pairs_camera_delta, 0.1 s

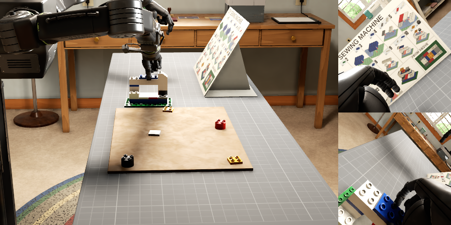R -67 -112 1801, 6 94 34, -3 -34 94, 17, tips 14 19 89, 17 60 92, 6 38 53, -9 36 47, -18 35 43. L -33 -307 2020, 0 95 32, -100 1 -5, 44, tips 13 -11 104, 20 -67 105, 5 -67 105, -9 -34 55, -18 -32 50. Base. Camera 565, 0 -95 -32

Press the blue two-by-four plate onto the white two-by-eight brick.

R: position x=-1 y=-5 z=-2 rotation rx=+0.0 ry=+0.1 rz=-0.2 grip=+3 thumb thumb_x=+0 thumb_y=-3 thumb_z=+0 index index_x=+1 index_y=+2 index_z=-1 middle middle_x=+0 middle_y=+0 middle_z=+0 ring ring_x=+0 ring_y=+0 ring_z=+0 little little_x=+0 little_y=+0 little_z=+0 | L: position x=-1 y=-1 z=-1 grip=+1 thumb thumb_x=+0 thumb_y=+0 thumb_z=+0 index index_x=+0 index_y=+0 index_z=+0 middle middle_x=+0 middle_y=+0 middle_z=+0 ring ring_x=+0 ring_y=+0 ring_z=+0 little little_x=+0 little_y=+0 little_z=-1 | base forward=+0 left=+0 turn_left=+0.0
